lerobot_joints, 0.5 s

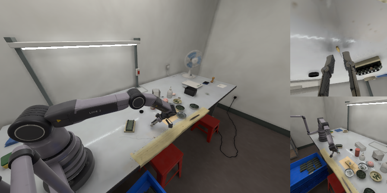R joints 25 85 44 26 79 35, 505 -137 29, -19 56 -81, -95 -32 0, 18. Camera 49 -442 591, 66 55 -51, 64 -77 0
{"j1.pos": 24.6, "j2.pos": 84.9, "j3.pos": 44.2, "j4.pos": 26.0, "j5.pos": 78.9, "j6.pos": 35.2, "grip.pos": 19}

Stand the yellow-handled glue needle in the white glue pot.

{"j1.pos": 24.8, "j2.pos": 86.7, "j3.pos": 42.5, "j4.pos": 25.8, "j5.pos": 78.9, "j6.pos": 34.9, "grip.pos": 19}
